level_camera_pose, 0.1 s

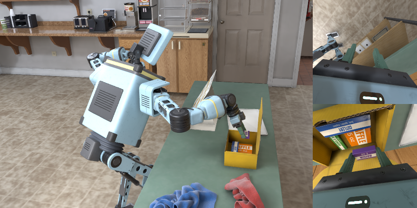R 429 846 1494, 45 89 -10, 25 -1 97, 61. L -156 792 2299, 21 97 6, 90 -22 37, 50. Base. Camera 952, -2 40 92, 100 5 0
R607712623545589490525499597061 L461698825521597506590478537050 B500500500

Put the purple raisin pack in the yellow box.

R609720619546588488528499596058 L461698825521598506590478537050
